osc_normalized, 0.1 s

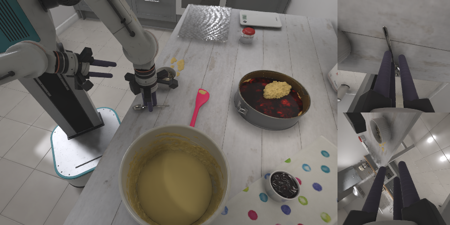R 291 276 117, -20 79 -58, 58 -38 -72, 36. L 443 359 19, 0 -1 -100, 93 -36 0, 21. Camera 881 226 551, -56 26 -79, 46 89 -3

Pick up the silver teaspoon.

[-0.001, -0.002, 0.001, 0.000, 0.000, 0.000, 0.38, 0.001, -0.004, -0.013, 0.004, 0.001, 0.001, 0.63]
